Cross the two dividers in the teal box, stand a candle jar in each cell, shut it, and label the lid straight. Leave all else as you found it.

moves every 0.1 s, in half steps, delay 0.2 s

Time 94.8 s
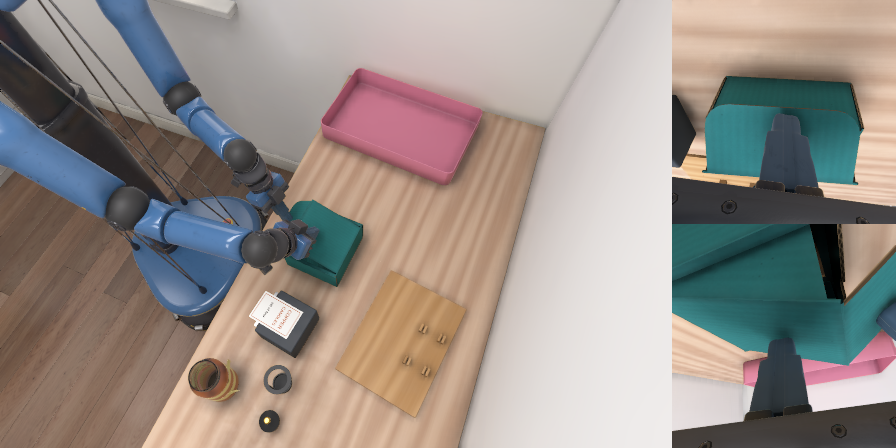C562 R472748376541575552422500562000e372702371 L452754389534591475559500581000e383716465

L483502507 B511500500
L481502509 B512500500
L477502510 B513500500
L474502513 B514500500
L474500513 B515500500
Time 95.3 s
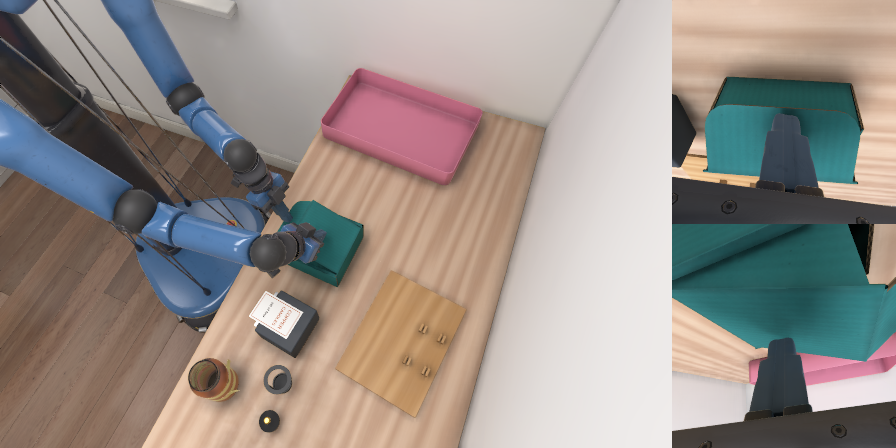C562 R478748373541575552422500562000e378702369 L453754389534591475559500581000e385717466

L474500513 B515500500
L474502513 B514500500
L475502510 B513500500
L477500510 B513500500
L479500510 B512500500
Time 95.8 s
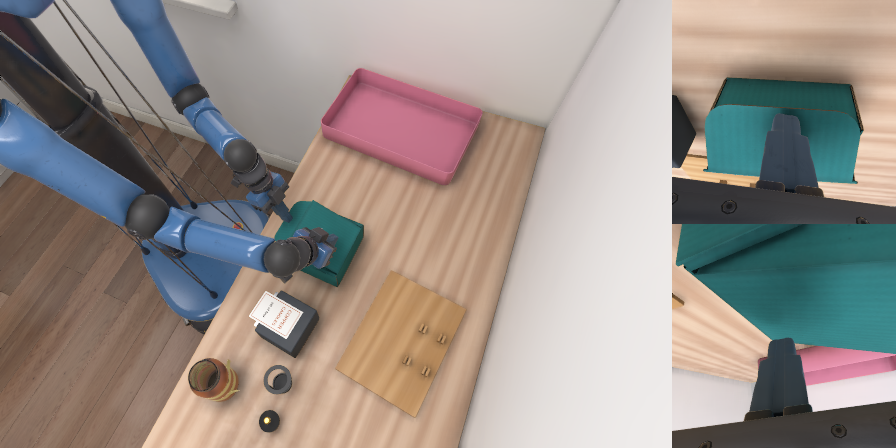C562 R485749370541575552422500562000e385702365 L453754389534591475559500581000e387719467

L483500507 B510500500
L487500506 B507500500
L491500506 B505500500
L494500503
hold
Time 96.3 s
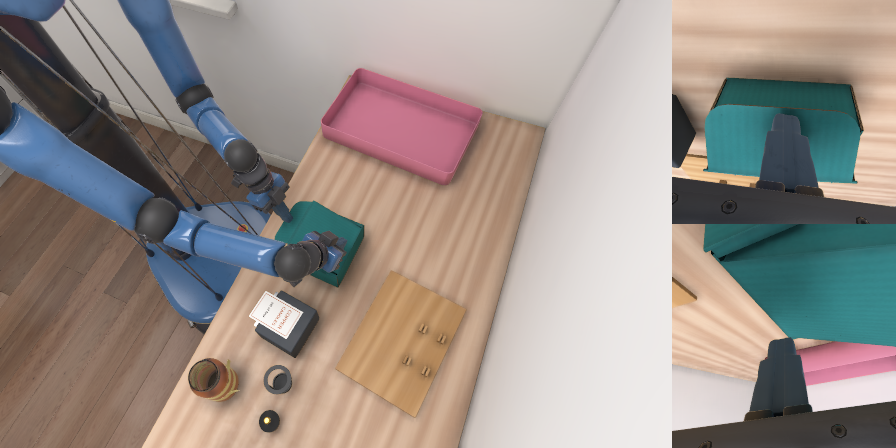C562 R490749368541575552422500562000e390702363 L453754389534591475559500581000e389720468

hold
hold
L500500500
hold
R506504499500500502500 L502494500
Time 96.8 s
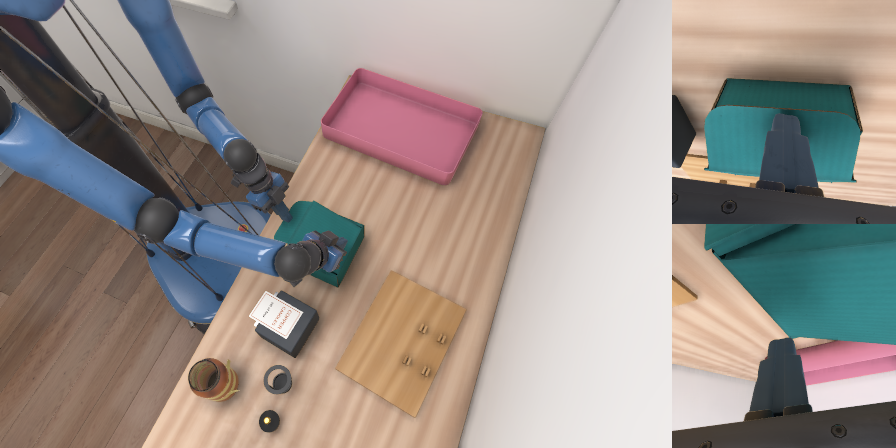C562 R489748368541575552422500562000e390702363 L453754389534591475559500581000e389720468

R514514498501502506500 L502480500
R520524497501504508500 L504466497500502500500
R520526497501506508500 L506460497
R510524500 L508460497
R498520502500502502500 L511460496
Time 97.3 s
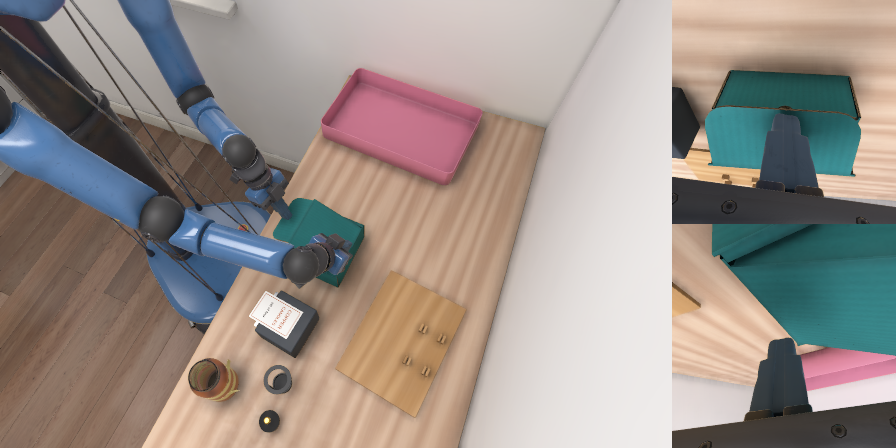C562 R493753367539576552423495564000e396697362 L453747389534591475560500580000e391719467

R494512503 L512462498
R496506501 L510466498
L508476497
L502490500
L500498500
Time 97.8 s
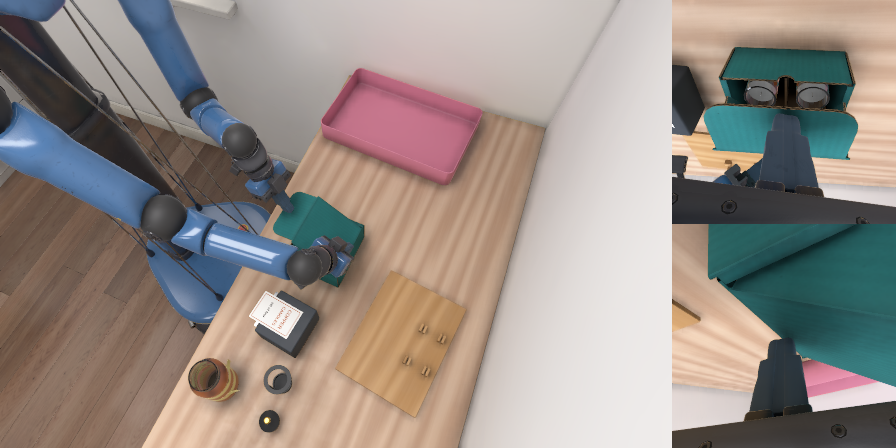C562 R493756368539576552424494565000e396697362 L456738388534591475559500580000e394718462

hold
hold
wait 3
L500500498
hold
hold
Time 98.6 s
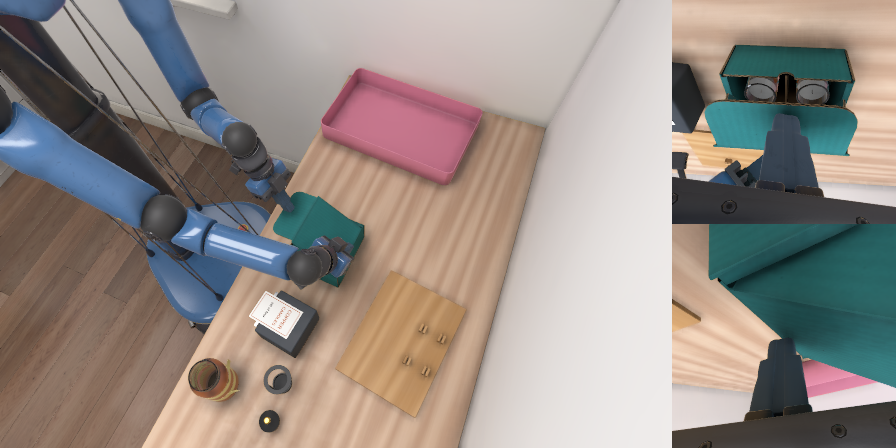C562 R493756367539576552424494565000e396697362 L456738388534591475559500580000e394718462

hold
R506504497 L494508503
R510508496 L490516504
R508510497 L494520501
R502510500 L498520500
R498508500
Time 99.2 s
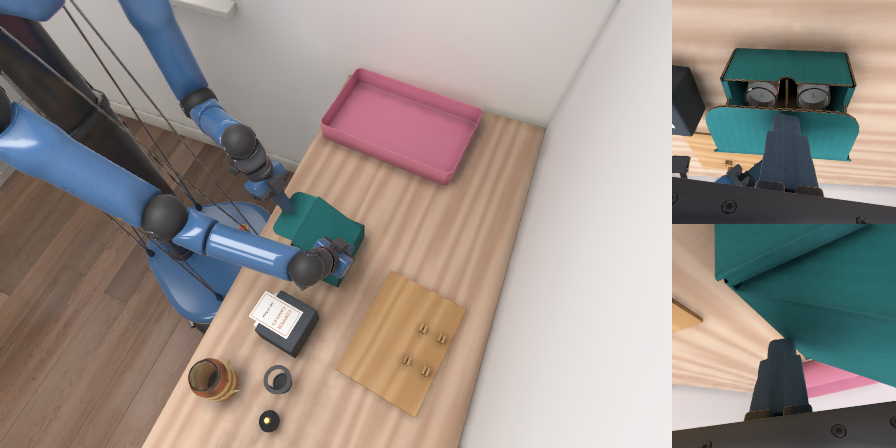C562 R494757367539576552424494565000e398694361 L455740388534591475559500580000e393719464

hold
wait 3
L502500498
hold
hold
L502500500
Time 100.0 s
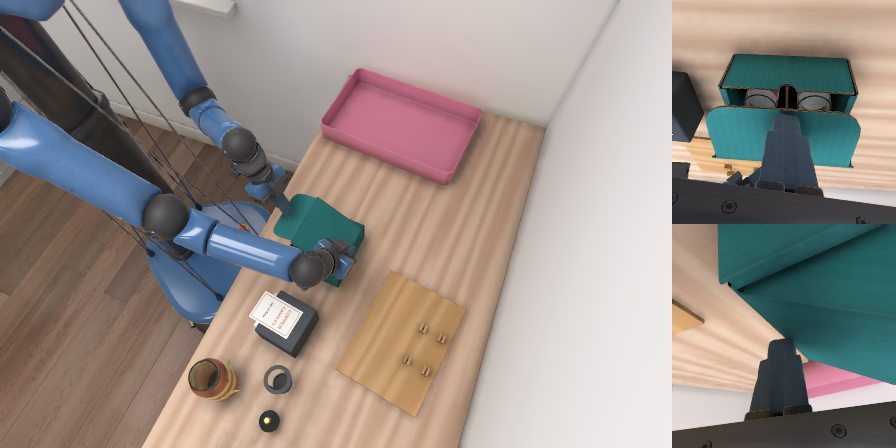C562 R495758367539576552424495565000e398694361 L455742388534591475559500580000e393719464

hold
L502502500
R500508500 L504510499
L506518499
L508522499
L510522498
L510520496
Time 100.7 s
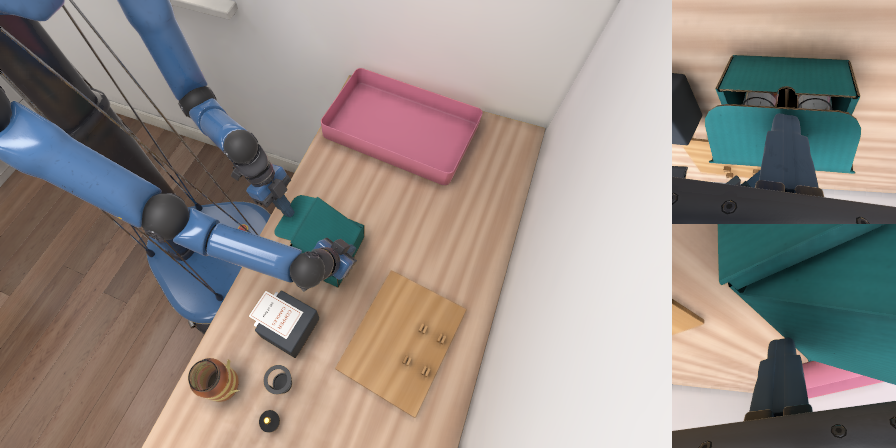C562 R495758367539576552424494565000e398694361 L456745388534591475559500580000e393719464

R498508500 L511518494
L513516494
L513514494
L509508494
L506504497
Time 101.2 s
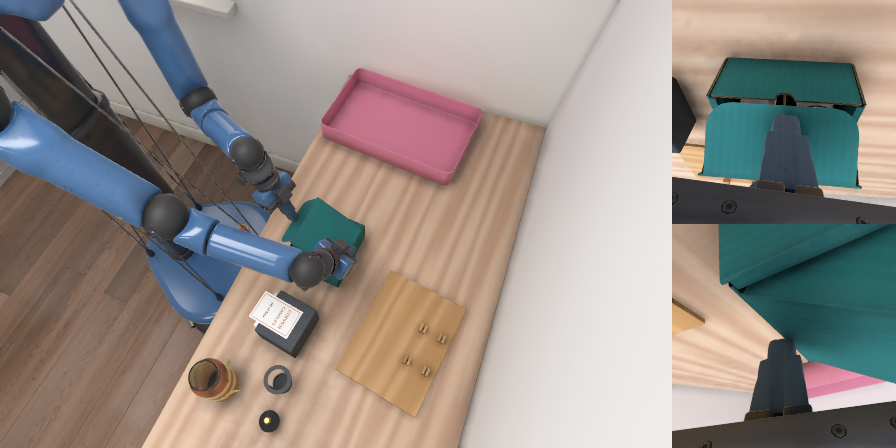C562 R495758367539576552424495565000e398694361 L458750387534591475560500580000e393719464

hold
hold
hold
L513502494500502500500
L521504490
L519510491
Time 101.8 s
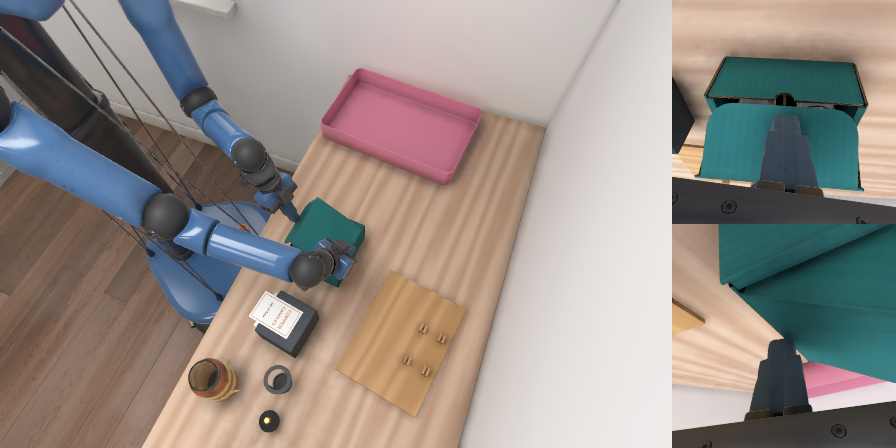C562 R495758367539576552424495565000e398694361 L459750387534591475560500580000e394718463

L509518494
L502520500
L498522502
L496522503
L494520501
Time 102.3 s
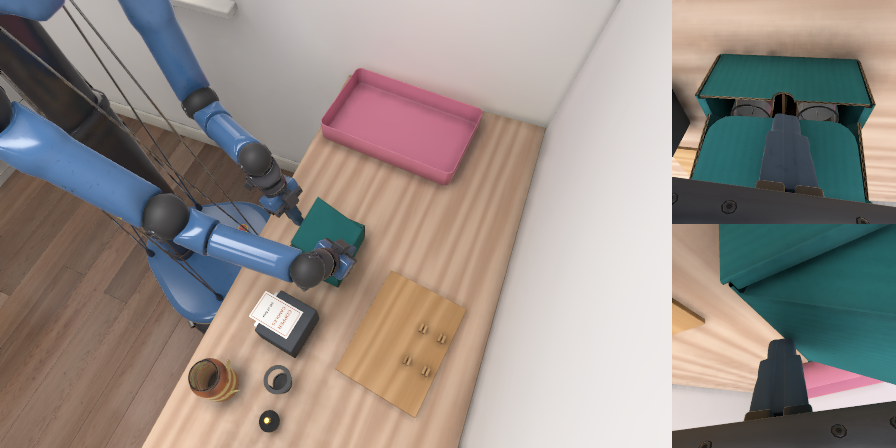C562 R495758367539576552424495565000e398694361 L461754386534591475560500580000e394718463

L496512501
hold
hold
R492500503 L508500497
R487492506 L513500494
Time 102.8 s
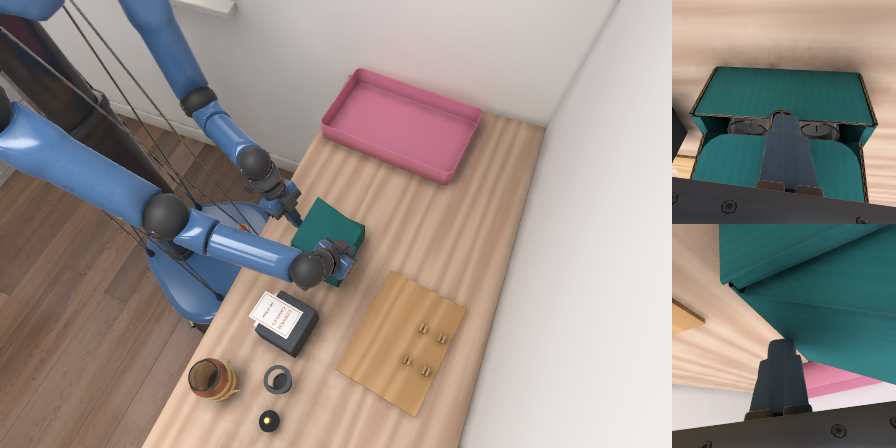C562 R495758367539576552424495565000e398694361 L460758386534591475560500580000e393719464

R480488512 L509498494
R474484515 L504498497
R472484515
R476488514
R485494509
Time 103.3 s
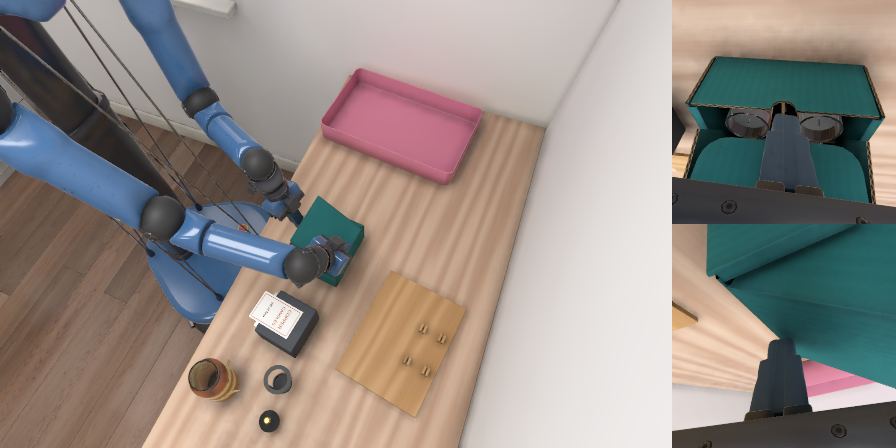C562 R490755369539576551424495565000e391701364 L462758385533591475560500580000e395718463

hold
R500500500
hold
L498500500
L491498506
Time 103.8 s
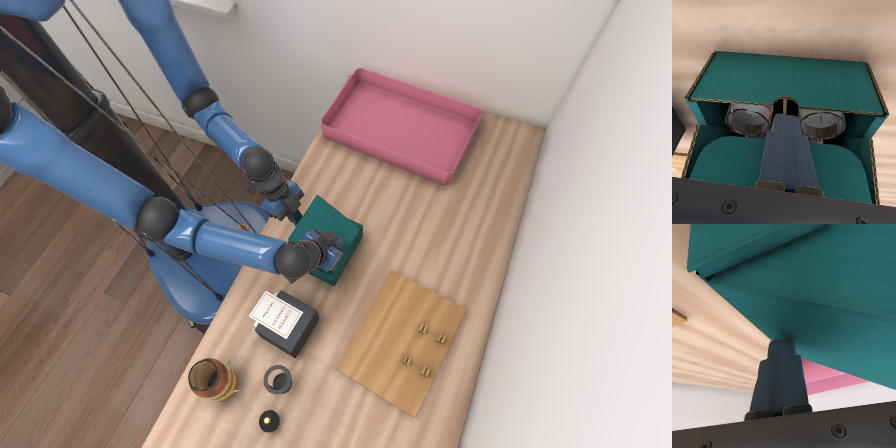C562 R488754370539576552424494565000e389703365 L462758385534591475560500580000e394718463

R498502500 L485496509500502500500
R496502503 L484498511
L485502509
R494504503 L491502506
R494506503
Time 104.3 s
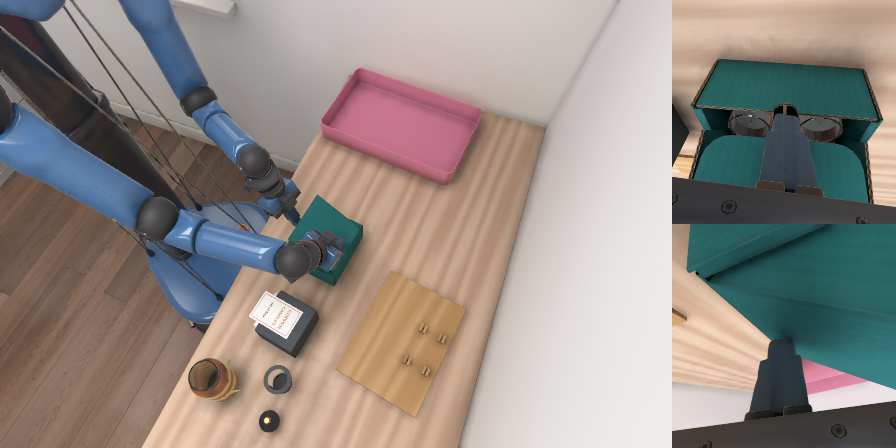C562 R487754370539576552424495565000e389703365 L459757387533591474561500579000e392719466

R494508503
R494508503
R494508503
hold
hold
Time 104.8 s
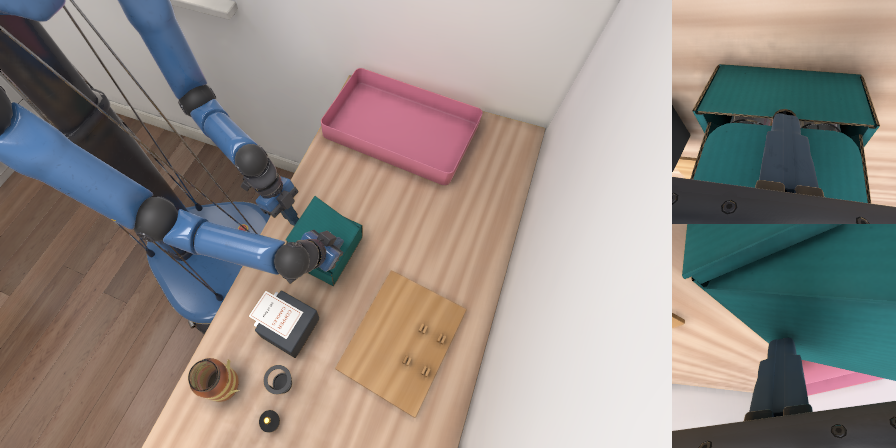C562 R486755371539576552424495565000e388704365 L458757388533591474561500579000e392719466

L494500503
L487496506
L485488509
L487480508
L491472506
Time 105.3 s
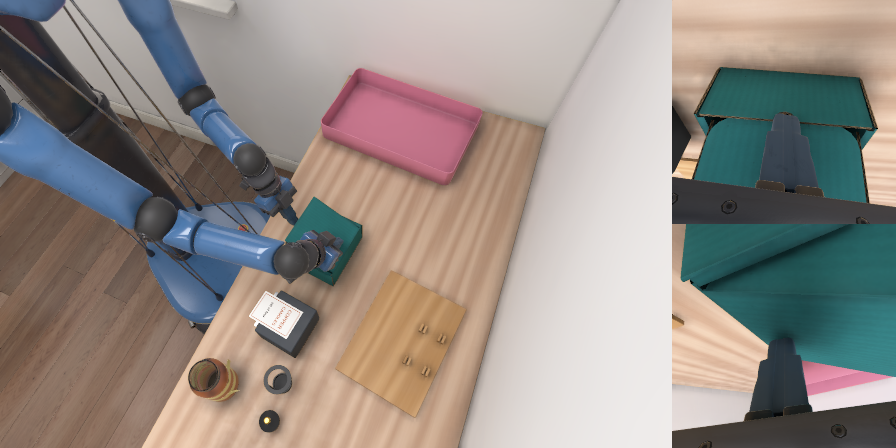C562 R486755371539576552424495565000e388704365 L456757388533591474561500579000e390720467

L492468503
L496480501
L500494500
hold
hold
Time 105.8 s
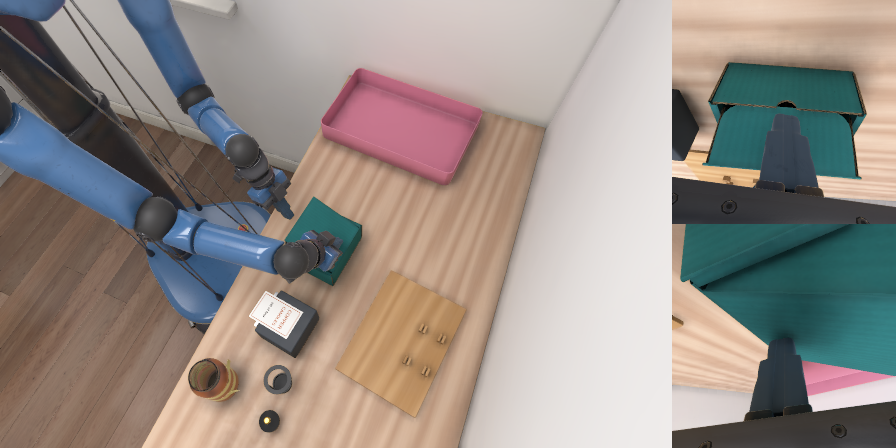C562 R486755371539576552424495565000e388704365 L454750390533591474561500579000e390720468

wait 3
L498500500
hold
L500500500
hold
hold
R496506501 L496496503500500500528
R494508501 L491494506500500500540
R492512503 L487492506500500500540
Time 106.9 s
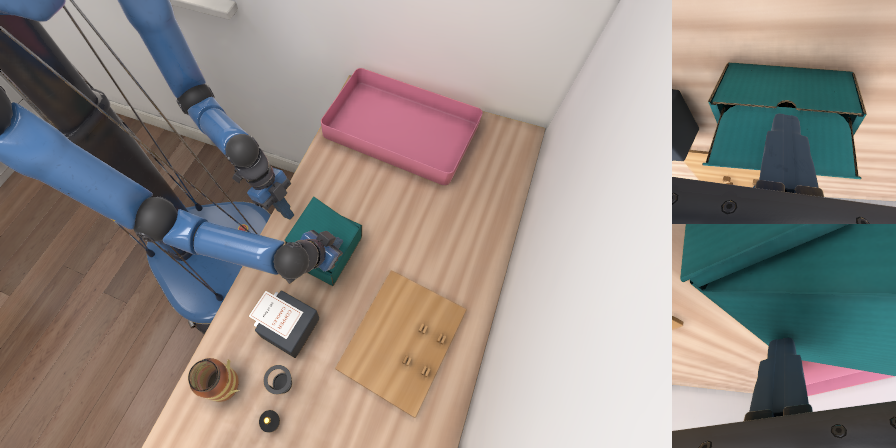C562 R486755371539576552424495565000e387704365 L454750390533591474561500579000e390720468

R491514506 L485492509500500500540
R486514511 L487494508500500500540
R484516513 L489496506500500500540
R489516508 L492498503500500500540
R495516505 L498500500500500500538
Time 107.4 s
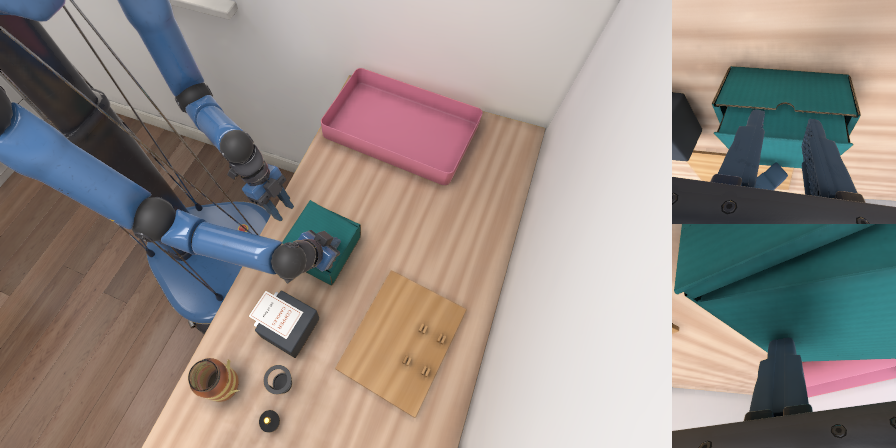C562 R484757372539576552424495565000e385706366 L450749392533591474561500579049e388720470

R498516502
R498516502 L502500500
hold
hold
hold
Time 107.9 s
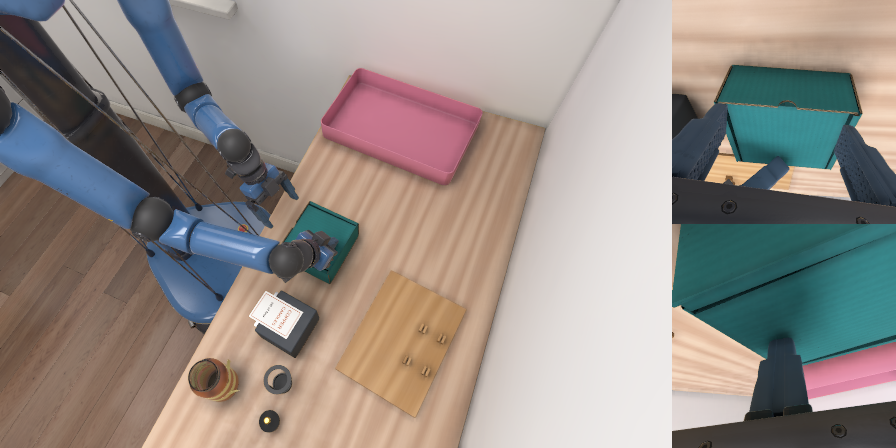C562 R483759373539576552424495565000e384706367 L450748392534591474561500579094e388720470

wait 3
L504502497
hold
L502500500
hold
R496512503
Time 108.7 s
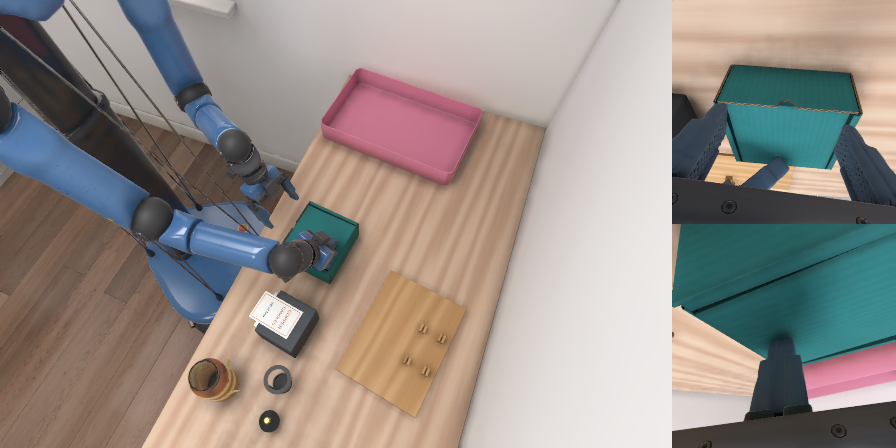C562 R483759373539576552424495565000e384706367 L450748392534591474561500579094e388720470

R485510509
R474508513
R466508514
R468508514
R479508510
R493508505
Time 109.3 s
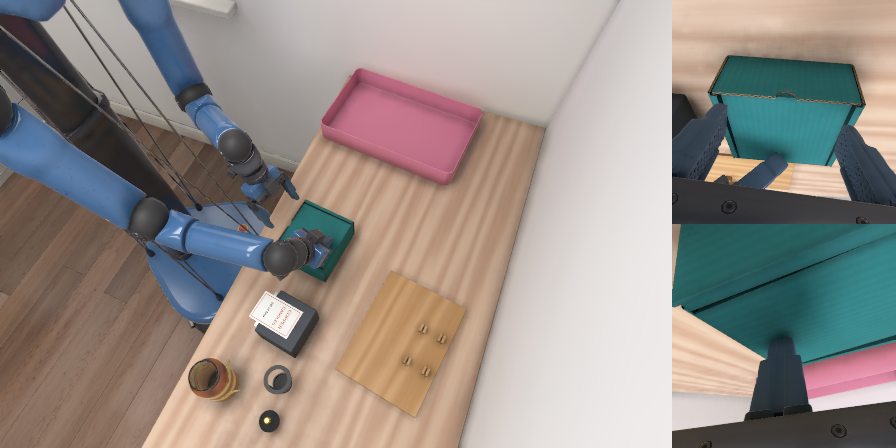C562 R478759375539576552424495565000e378710369 L450749392533591474561500579094e388720470

hold
hold
R498488502 L509498515498496498500
R496466501500502502536 L518494533495490495500
R491448493503520506500 L528490554490484492500
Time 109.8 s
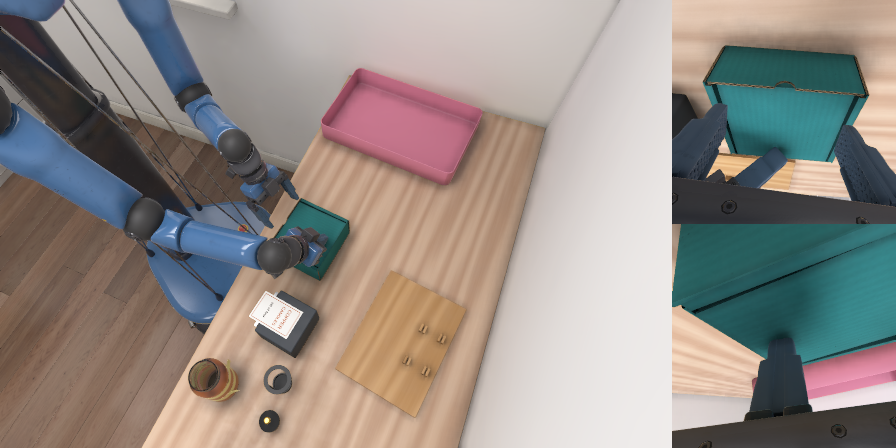C562 R476758376539576552424495565000e377711369 L450748392534591474561500580094e388720471

R477448486508540511500 L535488571488480490500
R464466478515562514500 L538486581486478490500
R454484469519578515500 L541486582486478490500
R449494464521584515500 L541486582486476488500
R451496464524586512500 L541486582486476488500
